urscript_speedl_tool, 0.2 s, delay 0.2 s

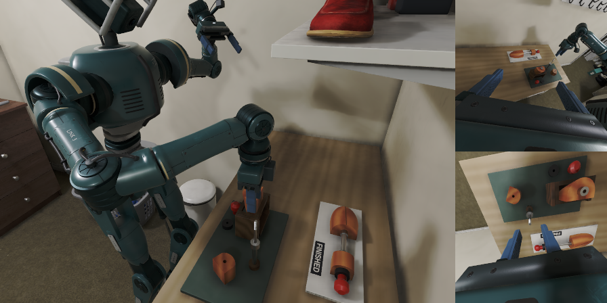R 53 435 497, 2 100 2, 31 -2 95, 40. L -12 177 994, 47 56 -68, -78 -10 -62, 110. Base. Camera 686, -1 51 86, 100 3 0

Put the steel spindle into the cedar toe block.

speedl(in_tool([-0.002, -0.005, 0.026, -0.02, 0.03, -0.04]), a=5) # right
rq_move(161) # right
speedl(in_tool([0.000, 0.000, 0.000, 0.00, 0.00, 0.00]), a=5) # left
rq_move(0) # left
set_base([0.000, 0.000, 0.00])
